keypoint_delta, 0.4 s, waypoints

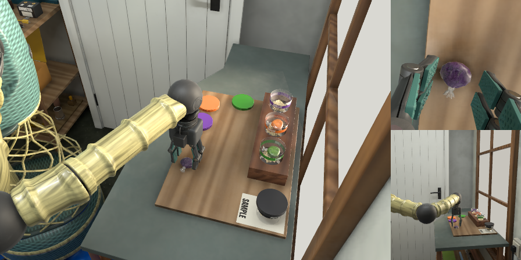R -21 777 651, 0 100 0, 92 0 -39, 54. Camera 1631, 0 71 70, 100 -1 0

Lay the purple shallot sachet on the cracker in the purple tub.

R499521500501500500501500500
